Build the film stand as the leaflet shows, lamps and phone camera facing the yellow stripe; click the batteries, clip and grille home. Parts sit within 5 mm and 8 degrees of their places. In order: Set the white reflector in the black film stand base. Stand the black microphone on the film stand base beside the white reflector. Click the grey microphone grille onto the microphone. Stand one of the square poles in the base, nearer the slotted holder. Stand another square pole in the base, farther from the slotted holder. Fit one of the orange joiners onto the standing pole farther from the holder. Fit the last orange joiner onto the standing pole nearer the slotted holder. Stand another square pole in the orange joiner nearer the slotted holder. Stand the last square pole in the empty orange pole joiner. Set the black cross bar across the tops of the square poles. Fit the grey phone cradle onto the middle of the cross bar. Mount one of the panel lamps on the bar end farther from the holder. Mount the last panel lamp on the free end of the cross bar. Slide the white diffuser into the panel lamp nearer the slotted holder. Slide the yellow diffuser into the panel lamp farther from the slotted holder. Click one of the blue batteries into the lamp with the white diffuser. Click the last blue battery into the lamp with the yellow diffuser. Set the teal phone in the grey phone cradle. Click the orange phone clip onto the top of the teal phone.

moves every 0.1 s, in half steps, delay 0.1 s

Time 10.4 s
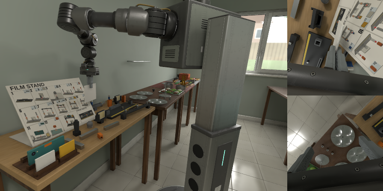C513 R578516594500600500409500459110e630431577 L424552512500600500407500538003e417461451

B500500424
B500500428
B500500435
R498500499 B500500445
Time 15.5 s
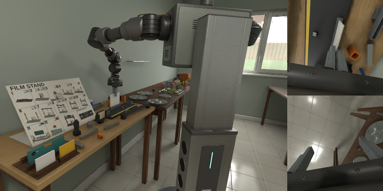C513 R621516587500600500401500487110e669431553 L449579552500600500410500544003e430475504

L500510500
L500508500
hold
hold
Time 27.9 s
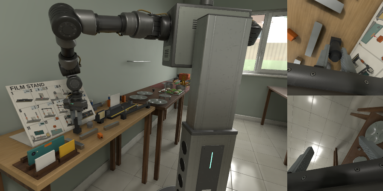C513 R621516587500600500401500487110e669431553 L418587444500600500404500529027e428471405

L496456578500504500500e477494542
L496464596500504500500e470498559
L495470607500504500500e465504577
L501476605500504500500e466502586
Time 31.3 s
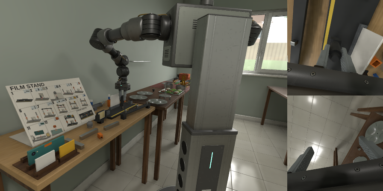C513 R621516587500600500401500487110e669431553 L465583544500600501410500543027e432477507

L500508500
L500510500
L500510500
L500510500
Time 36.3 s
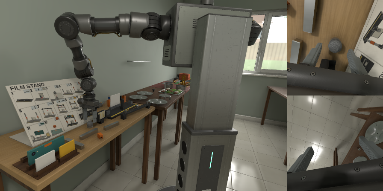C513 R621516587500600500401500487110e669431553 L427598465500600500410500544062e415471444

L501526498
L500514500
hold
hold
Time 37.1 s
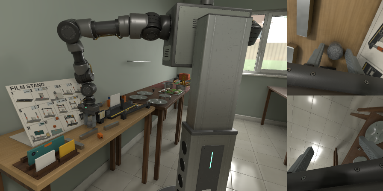C513 R621516587500600500401500487110e669431553 L427603465500600500410500544035e415474447

L500498500500500500490
L500500500500500500490
L500500500500500500490
hold
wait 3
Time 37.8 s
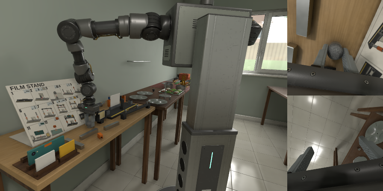C513 R621516587500600500401500487110e669431553 L427603465500600500410500544034e415474447

L500488500
L502472501
L502448501
L504430506
L509412518
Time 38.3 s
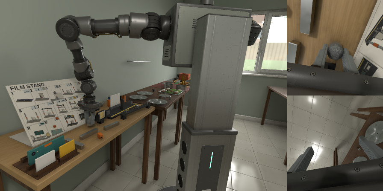C513 R621516587500600500401500487110e669431553 L427595465500600500410500544034e416468439

L518406533
L525412550
L531420566
L537436580
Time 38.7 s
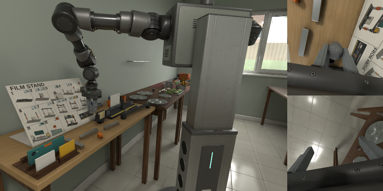C513 R621516587500600500401500487110e669431553 L431577473499600500410499544034e417463432

L542452589
L546470598
L549486601
L552496605
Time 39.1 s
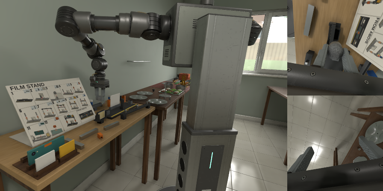C513 R621516587500600500401500487110e669431553 L440568491500600500410500544034e415468448

L551500607
L551500607
L550500604
L550498604
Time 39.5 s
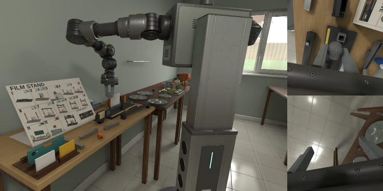C513 R621516587500600500401500487110e669431553 L451568516500600499410500544034e417475473

L550500604e535516612
L548504599e538506605
L546510593e543498600
L536518573e538496578
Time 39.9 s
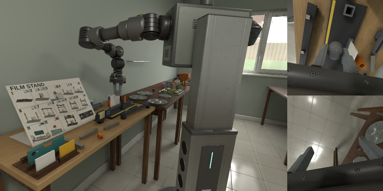C513 R621516587500600500401500487110e669431553 L460568534500600499410500544034e425477495

L525524554e532504558
L513524528
L506520512
L501512503
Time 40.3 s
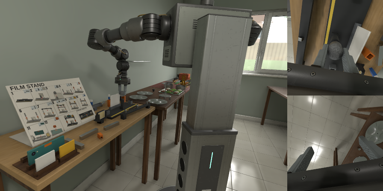C513 R621516587500600500401500487110e669431553 L465573544500600499410500544034e430479503

hold
hold
hold
L501500498
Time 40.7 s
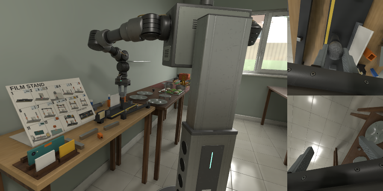C513 R621516587500600500401500487110e669431553 L465574544500600500410500544034e430479503

L499504497
L499506497
L500508500500502500500
L500508500
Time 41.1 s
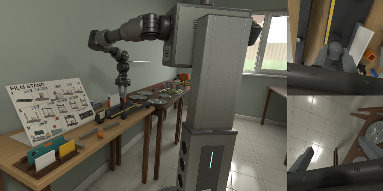C513 R621516587500600500401500487110e669431553 L465575544500600500410500544034e430479503

L500510500
L500510500
L500512500
L500512500
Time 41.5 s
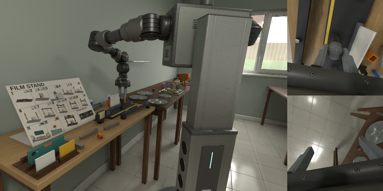C513 R621516587500600500401500487110e669431553 L465577544500600500411500545034e430481503

L501512498
L501508498
hold
L500500500
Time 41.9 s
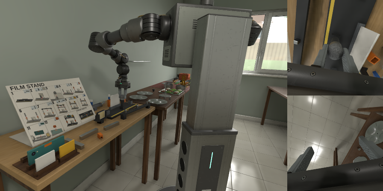C513 R621516587500600500401500487110e669431553 L465579544500600500411500545034e431482503

hold
hold
L500506500
L500514500
L500518500
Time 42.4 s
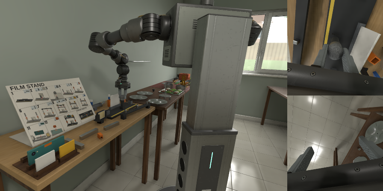C513 R621516587500600500401500487110e669431553 L465580544500600500411500545034e431482504

L499524497
L499530497
L497536496
L497536496
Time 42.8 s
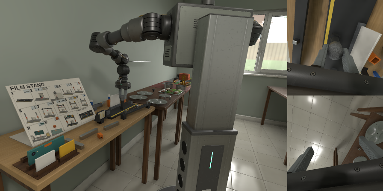C513 R621516586500600500401500487110e669431553 L465580544499600501411499545034e431483504

L497532496
L497516496
L497502496
L497500496
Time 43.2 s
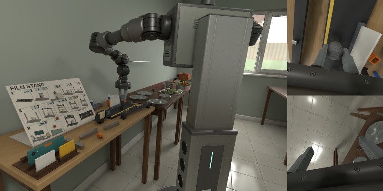C513 R621516587500600500401500487110e669431553 L465580544499600500411499545034e431483503

hold
L500498496
hold
hold
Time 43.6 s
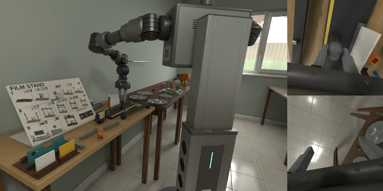C513 R621516587500600500401500487110e669431553 L465580544499600501411499545034e431483503

L501500498498500499514
hold
hold
hold
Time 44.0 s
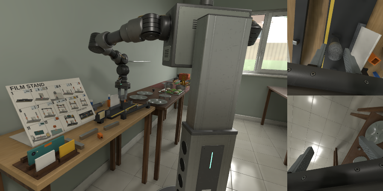C513 R621516587500600500401500487110e669431553 L465580544500600500411500545048e431483503

L500498500
L499490502
L499476502
L500454500
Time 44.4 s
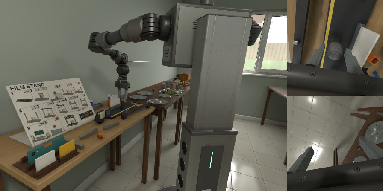C513 R621516587500600500401500487110e669431553 L465578544500600500411500545048e430481503

L497436501e489458495
L485428508e489450495
L470432517500500500484e491446496
L450450529e495458497
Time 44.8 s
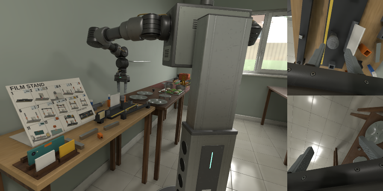C513 R621516587500600500401500487110e669431553 L461563546500600500411500545047e428472502

L432470540500498500500e496474498
L420492546503496499500e497488496
L417508549505494498500e499500497
L422520547511490496500e497512496
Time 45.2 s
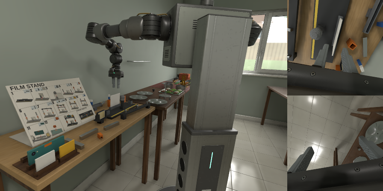C513 R621516587500600500401500487110e669431553 L447561555501600502410500543032e427468501

L434534541516486494500
L447544537521482493500
L452552535526478492500
L456556532528474492500
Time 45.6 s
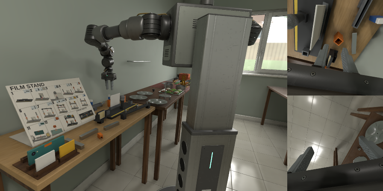C513 R621516587500600500401500487110e669431553 L433571564506598518404500529032e426474498

L456558532530474492500
L458554533529474494500
L456556532529474496500
L459556529528476498500
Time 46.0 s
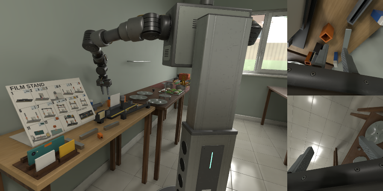C513 R621516587500600500401500487110e669431553 L424582570505593537401500512032e425483492

L463560527525478499500
L471560519521482499500
L480556515516488499500
L492544507509494500500
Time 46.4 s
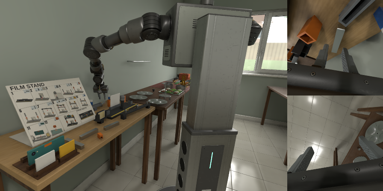C513 R621516587500600500401500487110e669431553 L418593574501588548400500501032e427493492

L498528504504496500500
L502514501
hold
hold
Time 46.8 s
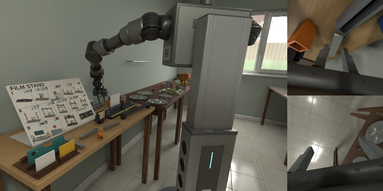C513 R621516587500600500401500487110e669431553 L418597574500587550400500500032e429496492

hold
L500506500
L500512500
L503522499e508510511
L500528500
